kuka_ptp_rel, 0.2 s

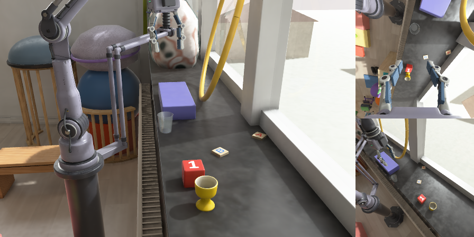R joints -34 -2 47 -7 84 -117, 282 160 293, 15 -4 -99, 47 88 4, 64. Camera 865 -520 452, -58 72 -40, 78 63 0

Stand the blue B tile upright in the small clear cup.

PTP_REL {A1 -0.66, A2 -2.73, A3 6.81, A4 -2.66, A5 -2.11, A6 -0.39}
GRIP(49.7)
